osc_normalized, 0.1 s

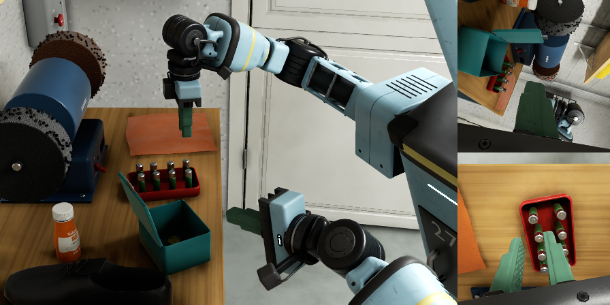R 377 -574 138, 1 0 -100, 23 97 0, 23. L 475 -163 200, 33 -92 -21, 7 -20 98, 0. Camera 854 516 758, -41 -76 -50, -89 46 2

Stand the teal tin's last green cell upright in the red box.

[0.000, 0.000, 0.000, 0.000, 0.000, 0.000, 0.58, 0.000, 0.000, 0.000, 0.000, 0.000, 0.000, 0.99]
